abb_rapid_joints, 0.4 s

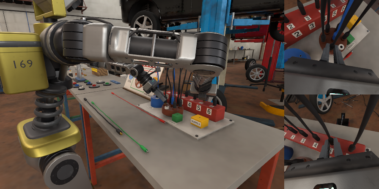R joints 82 53 -105 85 57 -19 36, 632 -260 104, 74 29 -60, 36 -93 0, 14. L joints 72 17 -91 89 56 -40 23, 501 -103 90, 37 -61 -70, -86 -52 0, 14. Torso joints 473. Base. Camera -126 -638 355, 64 72 -28, 75 -67 -1
T_ROB_R: MoveAbsJ [82.3,52.9,-104.9,84.5,57.2,-18.7,35.7], vmax, fine, tool0;
T_ROB_R: g_MoveTo 13.6;
T_ROB_L: MoveAbsJ [71.8,17.3,-91.4,89.4,56.3,-39.6,22.8], vmax, fine, tool0;
T_ROB_L: g_MoveTo 13.6;
Set_torso [473.1];
Set_base [0.0,0.0,0.0];

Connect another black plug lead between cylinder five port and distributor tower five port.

T_ROB_R: MoveAbsJ [78.9,51.0,-105.0,80.9,56.3,-16.2,36.0], vmax, fine, tool0;
T_ROB_R: g_MoveTo 0.0;
T_ROB_L: MoveAbsJ [69.3,16.2,-92.5,86.1,55.5,-37.5,21.4], vmax, fine, tool0;
T_ROB_L: g_MoveTo 0.0;
